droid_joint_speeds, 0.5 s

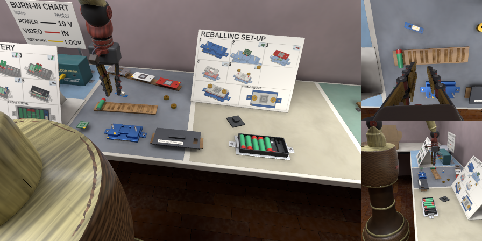R joints -21 27 36 95 4 23 -2, 516 195 109, -1 3 -100, 32 -95 -3, 26. Torso joints 356. Base. Camera 19 -302 569, 67 28 -69, 41 -91 2

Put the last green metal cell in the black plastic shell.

[-0.24, 0.19, -0.02, -0.16, -0.18, 0.00, 0.39, 0.81, 0.000, 0.000, 0.000, 0.000]
